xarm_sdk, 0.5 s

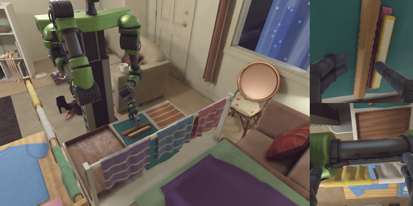R 249 -234 599, 0 0 -100, 100 0 0, 126, tips 0 -75 146, 12 74 147, -12 74 147. L 328 96 59, 23 0 -97, 97 -1 23, 42, tips 0 30 145, 12 -29 147, -12 -29 146. Base. Camera 1206 -457 1004, -62 51 -59, 61 79 5
right.set_servo_cartesian([248.7, -233.6, 599.4, -179.9, 0.0, 90.0])
right.set_gripper_position(850)
right.move_thumb(0.0, -74.9, 145.6)
right.move_index(11.5, 73.6, 146.7)
right.move_middle(-11.5, 73.6, 146.7)
left.set_servo_cartesian([328.1, 95.5, 59.1, 166.8, -0.3, 89.8])
left.set_gripper_position(281)
left.move_thumb(0.0, 30.0, 145.3)
left.move_index(11.5, -28.9, 146.9)
left.move_middle(-11.5, -28.9, 146.3)
base.move(0.0, 0.0, 0.0)

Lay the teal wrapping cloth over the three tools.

right.set_servo_cartesian([248.7, -233.5, 599.4, -179.9, 0.0, 90.0])
left.set_servo_cartesian([284.6, 144.0, 80.4, 175.7, -0.2, 94.7])
left.set_gripper_position(246)
left.move_thumb(0.0, 26.0, 144.3)
left.move_index(11.5, -24.9, 146.2)
left.move_middle(-11.5, -26.9, 146.3)
